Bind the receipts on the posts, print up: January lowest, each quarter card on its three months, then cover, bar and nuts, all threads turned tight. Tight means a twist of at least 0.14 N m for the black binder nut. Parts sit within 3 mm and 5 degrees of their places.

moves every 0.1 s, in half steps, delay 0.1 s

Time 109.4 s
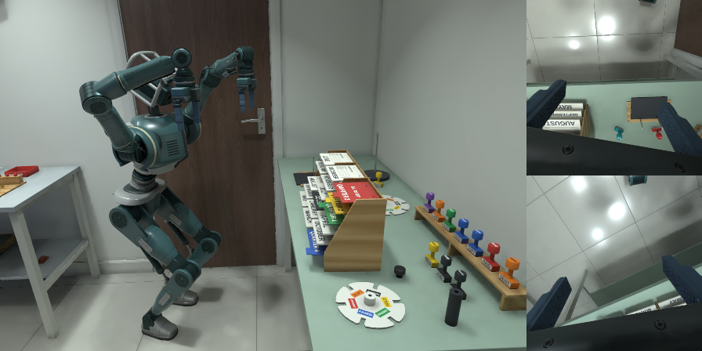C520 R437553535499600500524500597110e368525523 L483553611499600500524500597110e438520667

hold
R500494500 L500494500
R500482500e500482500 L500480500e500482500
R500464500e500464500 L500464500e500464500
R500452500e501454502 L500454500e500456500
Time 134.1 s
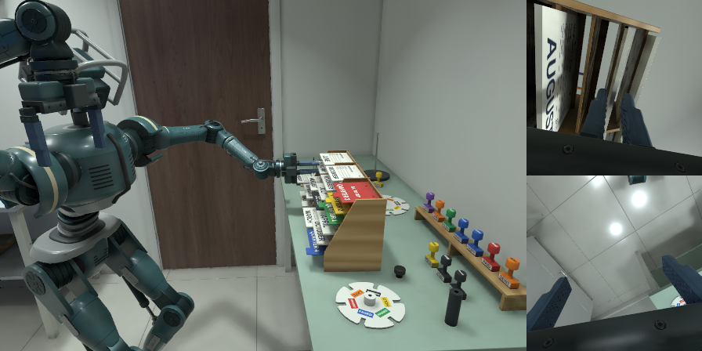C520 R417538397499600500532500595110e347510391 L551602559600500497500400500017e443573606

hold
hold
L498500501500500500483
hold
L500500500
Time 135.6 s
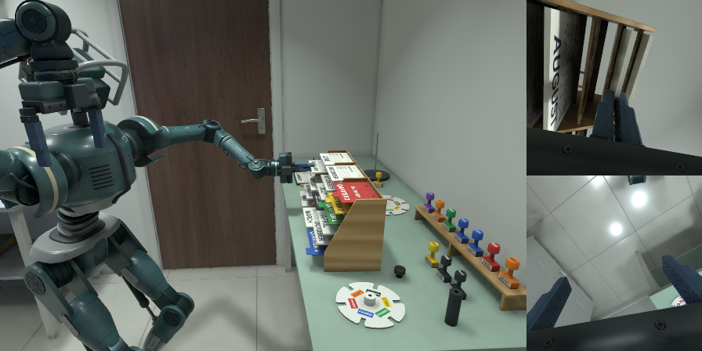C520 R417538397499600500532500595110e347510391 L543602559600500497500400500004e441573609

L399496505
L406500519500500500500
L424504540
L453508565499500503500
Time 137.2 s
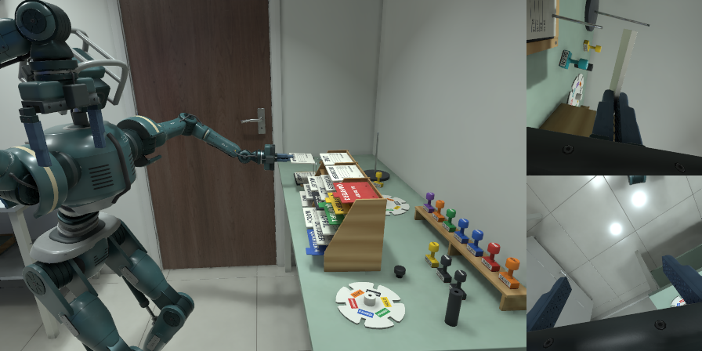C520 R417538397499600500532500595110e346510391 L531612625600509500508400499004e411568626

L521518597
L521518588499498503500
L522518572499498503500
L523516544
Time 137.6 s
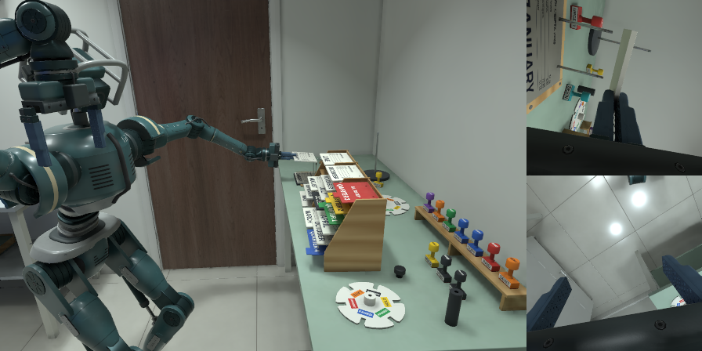C520 R417538397499600500532500595110e346510391 L536616645599511500511401500004e419570623

L521514518e542510481
L513508504
hold
hold
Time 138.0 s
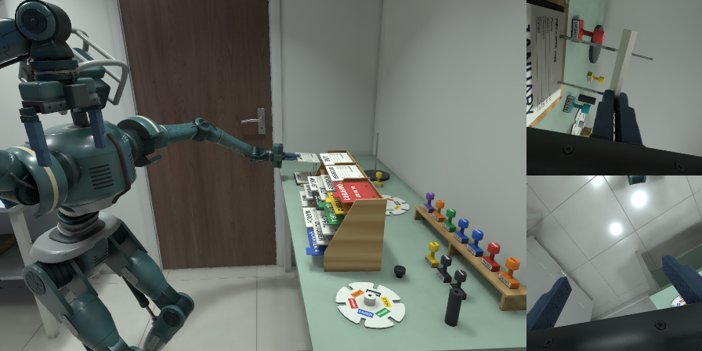C520 R417538397499600500532500595110e346510391 L539618649599512501512401500004e427573619

hold
L497502499
L496504500
L497506499
L500508500
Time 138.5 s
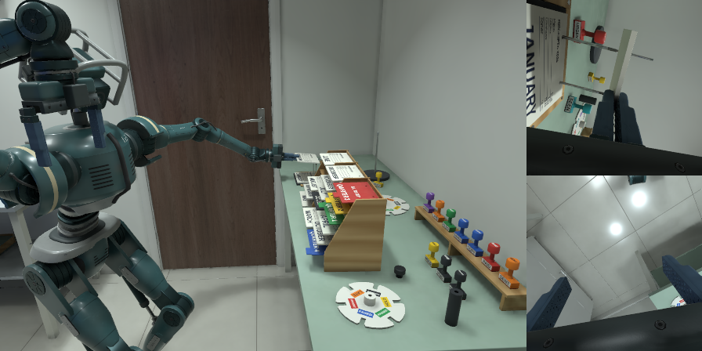C520 R417538397499600500532500595110e346510391 L539619649599512501512401500004e427573619

L502508499
L500508500
L500506500
hold
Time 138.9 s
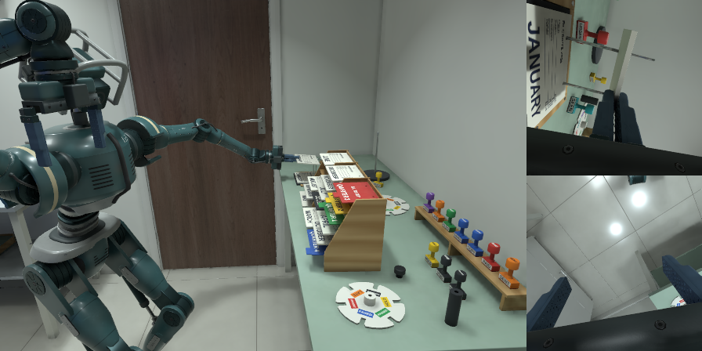C520 R417538397499600500532500595110e346510391 L539621649599512501512401500004e428574619

hold
hold
L500508500
L500520500
L500534500
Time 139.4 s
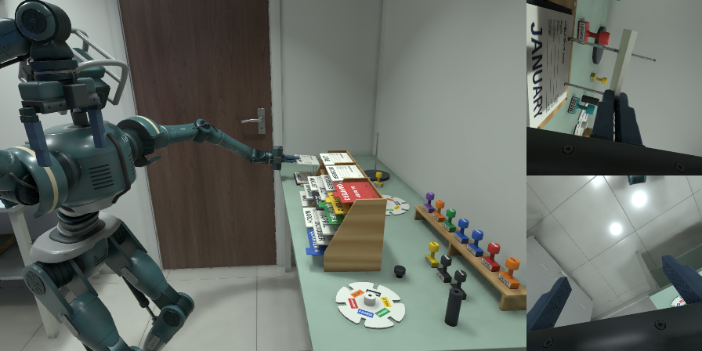C520 R417538397499600500532500595110e346510391 L539622649599512501512401500004e428575618

L500542500
L500546500
L500544500
L500536500
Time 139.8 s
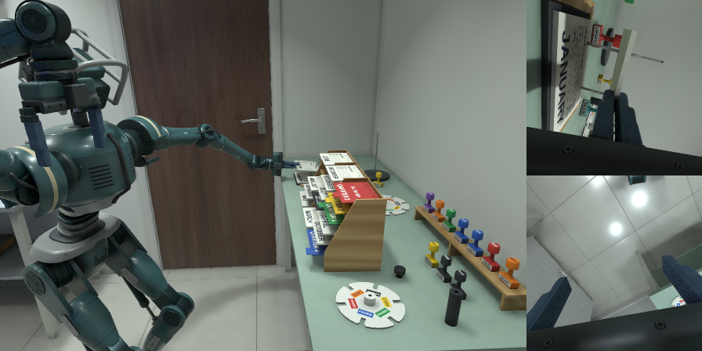C520 R417538397499600500532500595110e346510391 L539630649599512501512401500004e433580615

L500526500500498500538
L500512500
hold
hold
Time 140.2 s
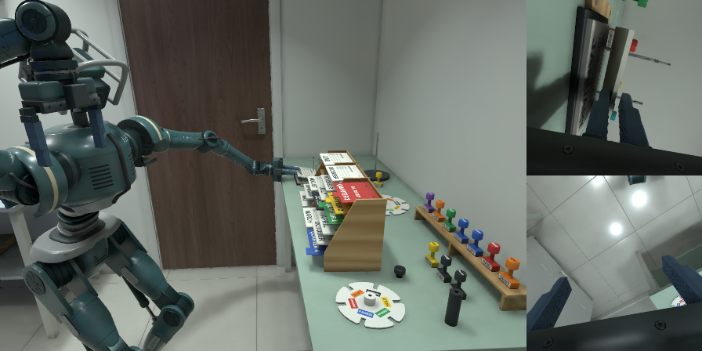C520 R417538397499600500532500595110e346510391 L539636648599512501512401500017e435585611

hold
hold
hold
hold
L487498500
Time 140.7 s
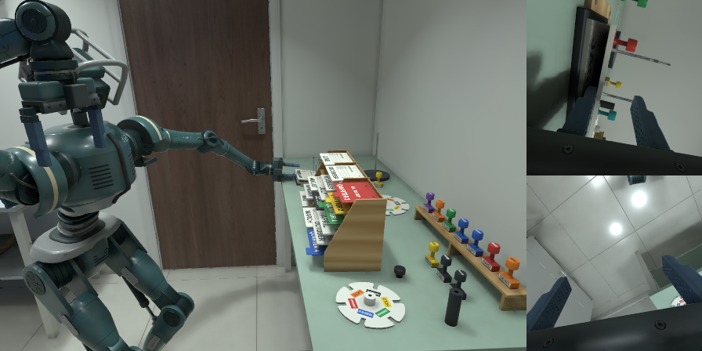C520 R417538397499600500532500595110e346510391 L539636648599512502512401500042e435585611

L470496498
L453494488
L448494473500502500475
L461494446
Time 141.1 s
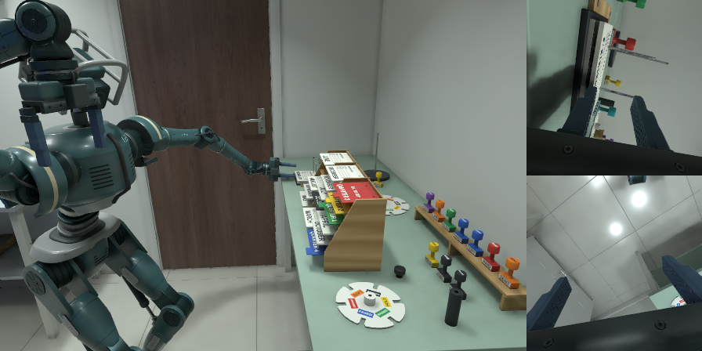C520 R417538397499600500532500595110e347510391 L533635648599512502512401500042e429580617

L480494418501502497500
L493496400
L498498395501502497500
L498498393500502496500
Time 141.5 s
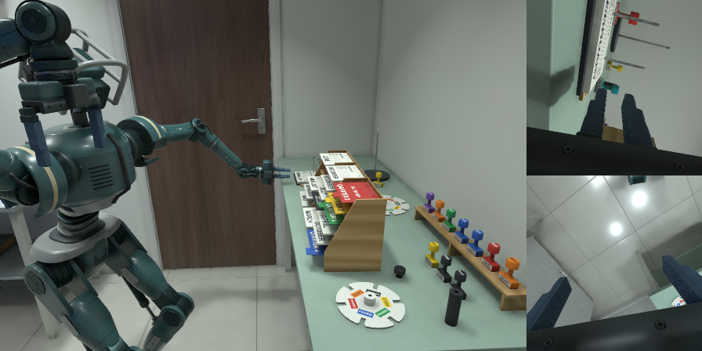C520 R417538397499600500532500595110e347510391 L527634629599511501511401500017e421573622

L498498393
L498500393501502497500
L499498394501502497500
L499498394501502497500
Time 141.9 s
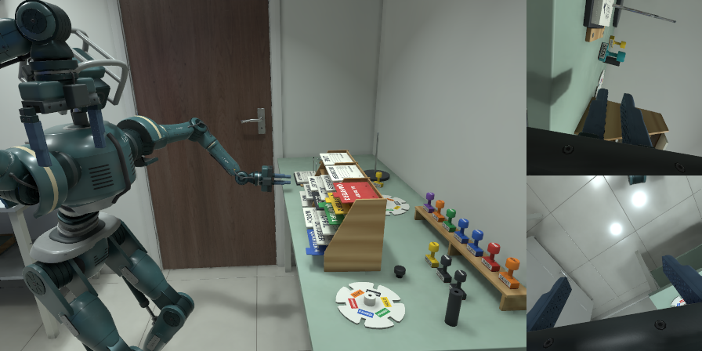C520 R417538397499600500532500595110e347510391 L526634609600508501508400500017e422574622

L499498394500502496500e532510483
L498500395e536512479
L499496394501502497500e539516475
L497498394501502497500e542518472
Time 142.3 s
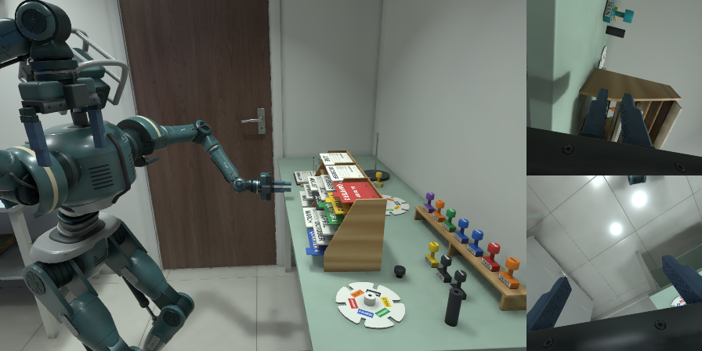C520 R417538397499600500532500595110e346510391 L525633587600506500506400500017e428576618

L497498394498502496500
L498498395
L498500395499500498500
L499498394501502497500
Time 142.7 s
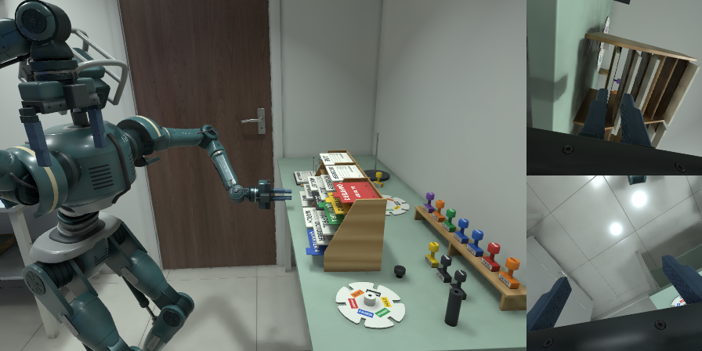C520 R417538397499600500532500595110e346510391 L524633564600505499505400500017e437581611

L498498393500502496500e551526442
L498498395e550526436
L498498395501500497500e545528434
L498498400501502497500e539528432
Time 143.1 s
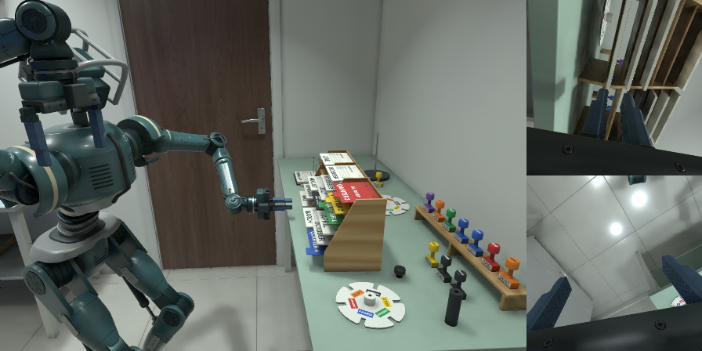C520 R417538397499600500532500595110e346510391 L523633541600502498502400500017e447587599

L499498406e534524435
L500498430499500498500e523518450
L498500458499500498500e514512466
L499500480
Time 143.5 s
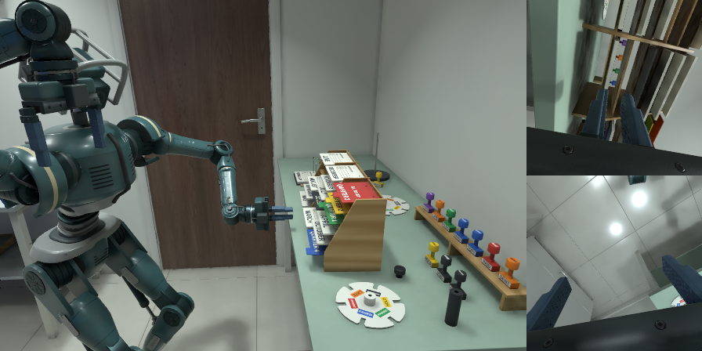C520 R417538397499600500532500595110e346510391 L522632522600501497501400500017e454592585

hold
hold
hold
L516506501
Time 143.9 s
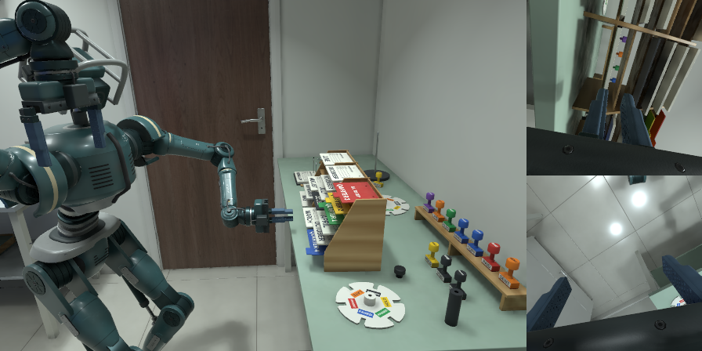C520 R417538397499600500532500595110e346510391 L522632519600500497500400500017e455592583

L531510500
L545510499
L551508498
L547504500
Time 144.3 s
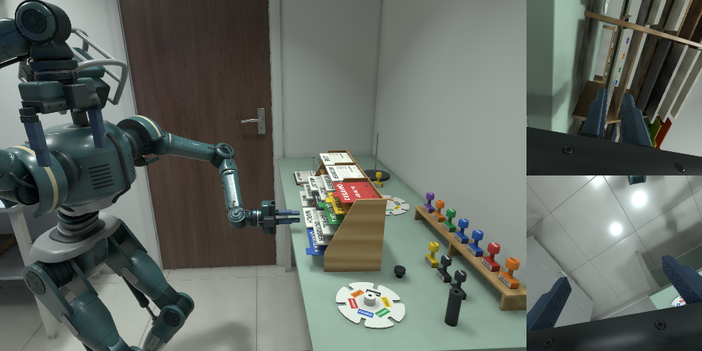C520 R417538397499600500532500595110e346510391 L529634519600500497500400500017e455593581

L537500501
L521498501
L506500499
hold
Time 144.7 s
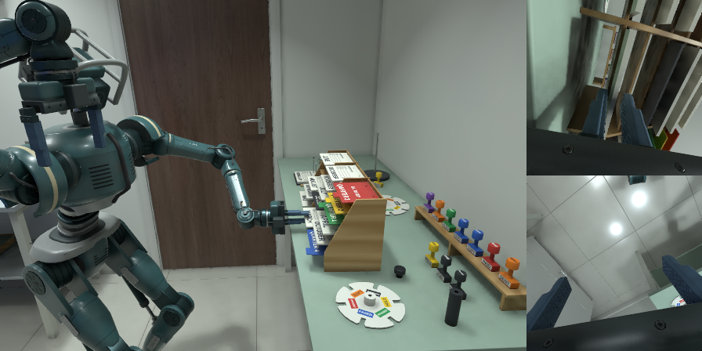C520 R417538397499600500532500595110e346510391 L536634519600500497500400500017e456593579

L500500500500500500483
hold
hold
hold
hold
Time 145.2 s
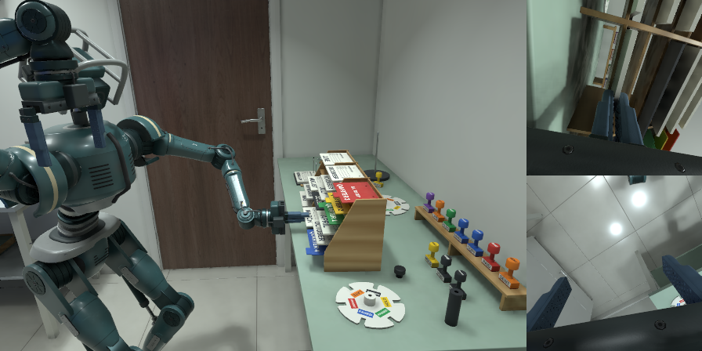C520 R417538397499600500532500595110e346510391 L536634519600500497500400500005e456593578

hold
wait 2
L484498499
L464496501e498494513
L437494501e493496522
